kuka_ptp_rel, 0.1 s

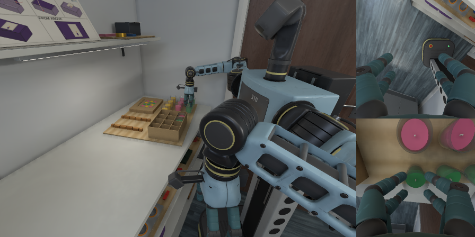R joints 80 120 -88 116 -89 81 -75, 258 -539 84, 0 0 -100, -33 -94 0, 29, tips 19 -22 131, 19 23 131, -19 23 131, -19 -23 131. L joints 122 89 -101 131 -76 105 -47, 331 330 209, 0 0 -100, 0 -100 0, 76, tips 19 46 131, 19 -46 131, -19 -46 131, -19 46 131. Torso joints 703. Base. Camera 423 534 555, -7 -87 -48, -100 8 1

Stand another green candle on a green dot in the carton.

R: GRIP(7.1)
R: SET_thumb({thumb_x 0.0, thumb_y 1.5, thumb_z -0.2})
R: SET_index({index_x 0.0, index_y -2.5, index_z 0.6})
R: SET_middle({middle_x 0.0, middle_y -1.7, middle_z -0.3})
R: SET_ring({ring_x 0.0, ring_y 2.5, ring_z -0.2})
L: GRIP(76.1)
